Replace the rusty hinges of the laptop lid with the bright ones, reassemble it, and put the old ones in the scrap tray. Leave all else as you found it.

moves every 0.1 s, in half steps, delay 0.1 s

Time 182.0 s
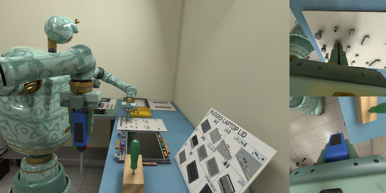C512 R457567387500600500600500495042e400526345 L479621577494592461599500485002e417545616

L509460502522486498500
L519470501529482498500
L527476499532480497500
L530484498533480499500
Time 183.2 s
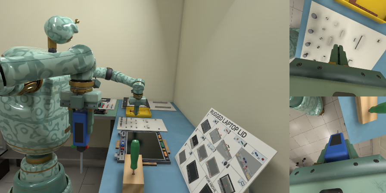C512 R457567387500600500600500495042e400525345 L495609576495598521597500524003e439544606

L527504494530480510500e566488440
L526506495530480510500e566480433
L524508495531482512500e564480426
L520514496529482513500e560486420
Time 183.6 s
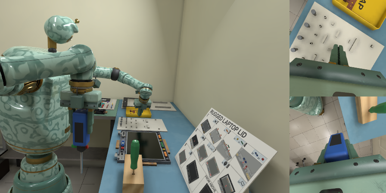C512 R457567387500600500600500495042e400525345 L501610575483590541592500539003e453542593

L516518498529480515500e552498414
L508522500529480515500
L502526499525482514500
L498536501515488508500
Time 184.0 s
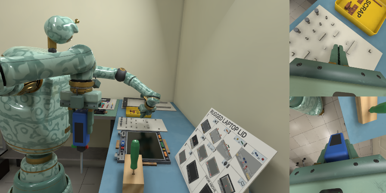C512 R457567387500600500600500495042e400525345 L504614574466576555585500552003e465542575

L498540501
L498526501
L498508501500502500500
hold
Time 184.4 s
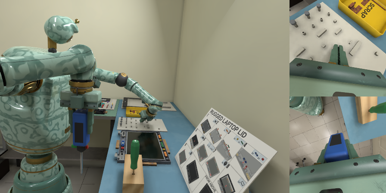C512 R457567387500600500600500495042e400525345 L504621574460571558582500557003e467548567

hold
L500502500
L500502500500500500519
hold
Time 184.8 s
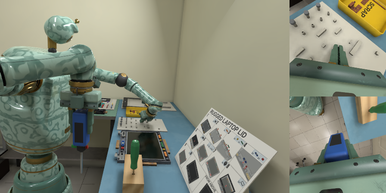C512 R456567387500600500600500495042e400525345 L504621574460571559583500556003e467548567

L498500501
hold
hold
hold
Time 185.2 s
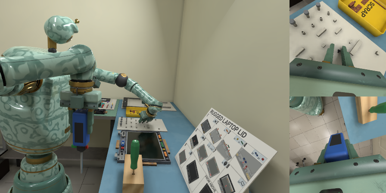C512 R456567387500600500600500495042e400525345 L504622574460571559583500556022e467549567

L498474501
L500454500497500497500
L502464499487504491500
L501486498475506484500
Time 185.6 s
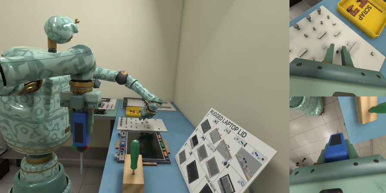C512 R457567387500600500600500495042e400525345 L504616574462572558583500556022e467545569

L504498499468508482500
L504498499467508480500
L502498499467508480500
L502500499468508482495
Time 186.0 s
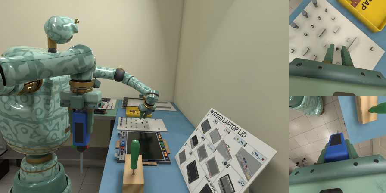C512 R457567387500600500600500495042e400525345 L505615574476588541586500551022e461542583

L502502499468508482500
L502504499468508482500
L500504500466508483500
L500504500466508485500
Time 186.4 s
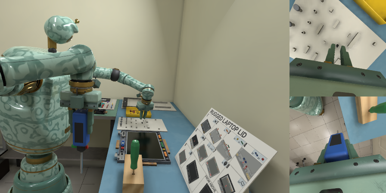C512 R456567387500600500600500495042e400525345 L506615573490597520589500545017e451544595

L502504499466508485500
L502504499466508485500
L499502498465508485500
L499502498465508485500
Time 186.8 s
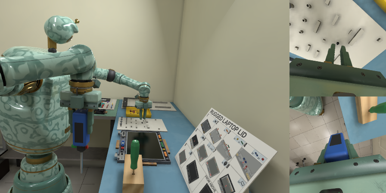C512 R457567387500600500600500495042e400525345 L506616573502600496592500540017e442546603

L499502498465508485500
L499502498465508487500
L499502498465508487500
L499502498465508487500
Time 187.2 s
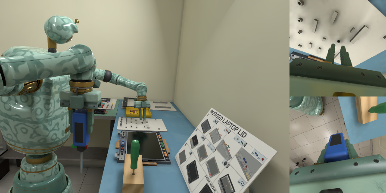C512 R456567387500600500600500495042e400525345 L507617572511595470594500534017e434549608

L499500498465508487500
L499498498466508489500
L498498501477504494500
hold
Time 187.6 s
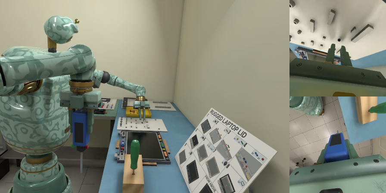C512 R456567387500600500600500495042e400525345 L507617572516584448596500529017e429551610

hold
hold
hold
L499514498500498500500
L501526498500496500500
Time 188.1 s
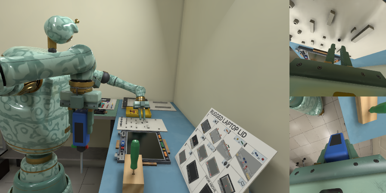C512 R456567387500600500600500495042e400525345 L507617572516583446596500529017e429552610

L499528498
L498522501
L498512501
hold
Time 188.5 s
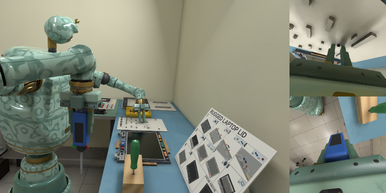C512 R457567387500600500600500495042e400525345 L507622572517583447595500531017e429554610

hold
L500502500502500499491
hold
hold
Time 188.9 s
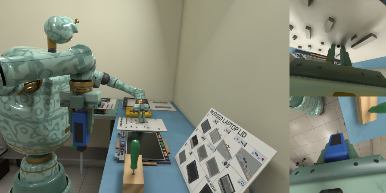C512 R456567387500600500600500495042e400525345 L507622572518583447595500531009e429554609

hold
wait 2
L500476500
L498454501503498503500
L495450504516494506500
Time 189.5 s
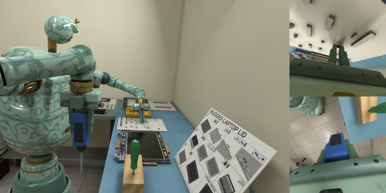C512 R457567387500600500600500495042e400525345 L507619572517583448595500531008e429553610

L491462505530492510500
L484472502535492513500
L477478500535492513500
L471484500535492513500
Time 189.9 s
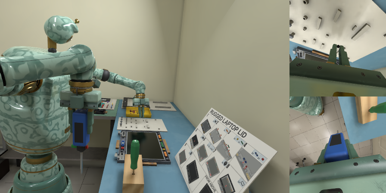C512 R457567387500600500600500495042e400525345 L504612572513593467593500536008e429548611

L466488499535490515500
L463492496536490517500
L463494496534492517500
L463496496534492517500
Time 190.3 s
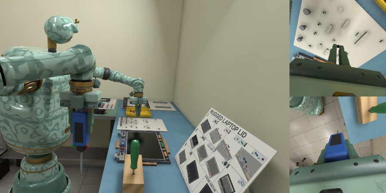C512 R456567387500600500600500495042e400525345 L497610572504600493590500543008e431545610

L462498496534492517500
L463500494534492517500
L463500494533492520500
L463502494533492520500
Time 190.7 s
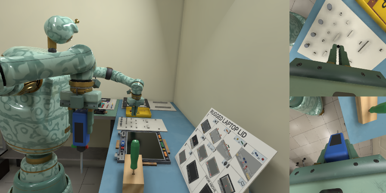C512 R456567387500600500600500495042e400525345 L489610571491598517588499548008e438543607

L463506494533490520500
L465510495533490520500
L470516498530492518500
L481528499521494515500e536500465
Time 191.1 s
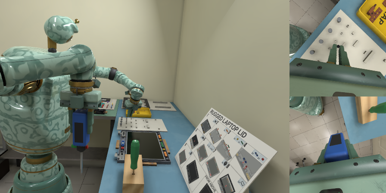C512 R456567387500600500600500495042e400525345 L482611570476589539584500554008e446543600

L492534500513496509500e526500474
L496522501e515502485
L498508501
hold
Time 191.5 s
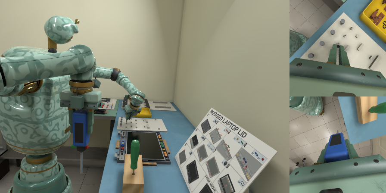C512 R457567387500600500600500495042e400526345 L480617570470584545583500556008e452543594

hold
L493508510
L488516518
L490522515
L495520505
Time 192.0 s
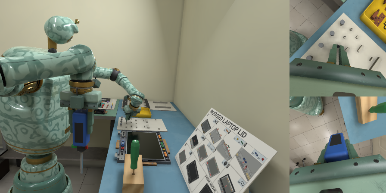C512 R457567387500600500600500495042e400526345 L479619572470584545583500556008e451544596

L498512501
hold
hold
L498502501
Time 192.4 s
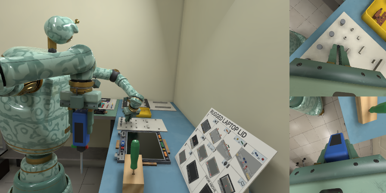C512 R456567387500600500600500495042e400526345 L479621573470584545583499556008e450545596

hold
hold
L498500499
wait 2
L498502501
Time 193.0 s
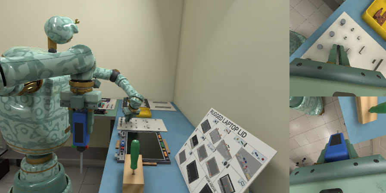C512 R457567387500600500600500495042e400526345 L479622573470584545583500556008e450546596

hold
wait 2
L498502501
L498504501500500500509
hold
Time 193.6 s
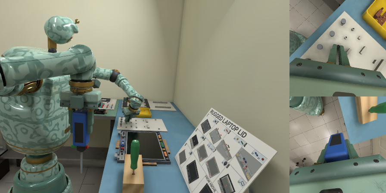C512 R456567387500600500600500495042e400526345 L479622573470584545583500556008e450546596

hold
hold
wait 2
L500476500498502499500
L502458499495504497500
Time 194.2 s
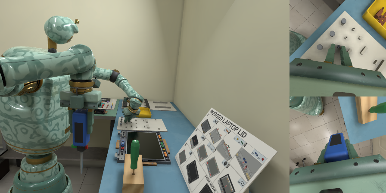C512 R456567387500600500600500495042e400526345 L478622573470584545583500556017e450546596

L501460498485508492500
L503476497475512484500
L502484499470516482500
L500486500468516484500
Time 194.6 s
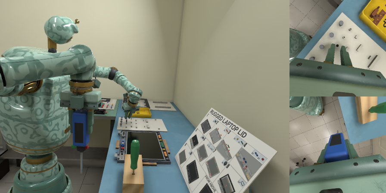C512 R457567387500600500600500495042e400526345 L479615572478590537586500551017e445542602

L498486501469516486500
L495488504469516486500
L493492506467516487500
L494498508467514487500
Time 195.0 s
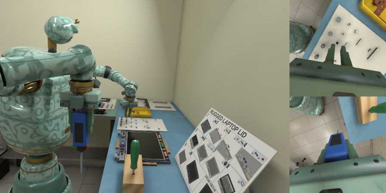C512 R457567387500600500600500495042e400526345 L479612572492598518592500540017e432542611

L495512505476510490500
L497524503488506495500
L498520501
L498508501
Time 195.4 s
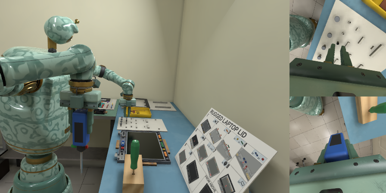C512 R456567387500600500600500495042e400526345 L478615573500600501595500533017e423542615

hold
hold
L500512500
L501526502
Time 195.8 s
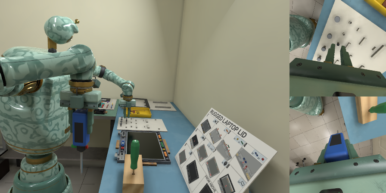C512 R456567387500600500600500495042e400526345 L478616573500600501595500533017e422542615

L501528502
L500520500
L498510501
L498502501
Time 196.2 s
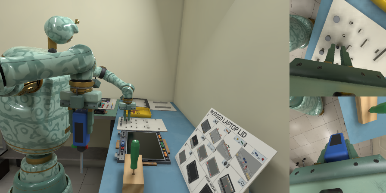C512 R456567387500600500600500495042e400526345 L478621573500600501595500533017e423544614

hold
L500498500498500501491
hold
hold
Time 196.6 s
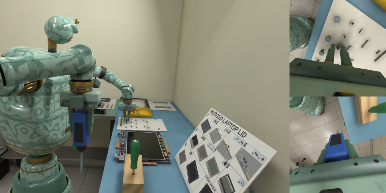C512 R456567387500600500600500495042e400526345 L478621573500600500595500533016e423544614

L498500501501500498497
hold
L498500501500500500500
hold
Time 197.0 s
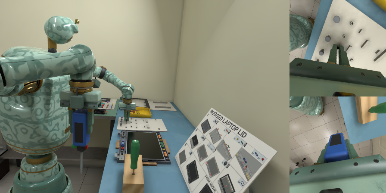C512 R456567387500600500600500495042e400526345 L478621573501600500595499533008e423544615

hold
L500486500
L499470498
L501450487500502500500
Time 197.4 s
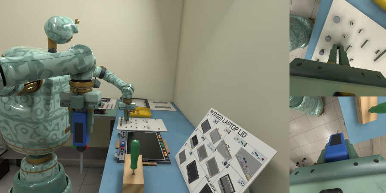C512 R457567387500600500600500495042e400526345 L478620573500600500595500533008e423543615

L501438473500504500500
L502444443500506500500e532486487
L503460416500506500500
L505478401500506500500
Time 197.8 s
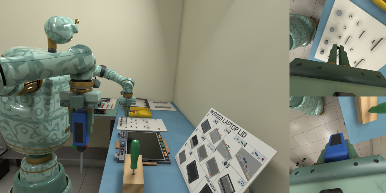C512 R456567387500600500600500495042e400525345 L478609567500600500595500530008e425541614

L504492397500506500500
L504498397500506500500
L503500395498506501500
L503500395498506501500
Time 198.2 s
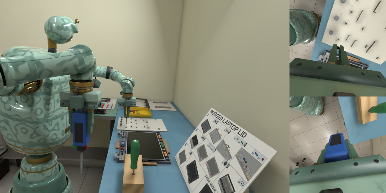C512 R457567387500600500600500495042e400525345 L479606546500600501597499526008e440543605

L503498395500506500500e569508430
L503498395500506500500e566506425
L503498395500506500500e560508420
L504500397498506499500e553510416
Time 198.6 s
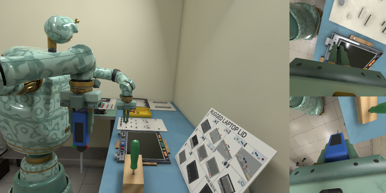C512 R457567387500600500600500495042e400525345 L480606523500600501598500522008e455545590

L506498396498506499500
L504498397499506498500
L504498397499506498500
L503500395498506501500
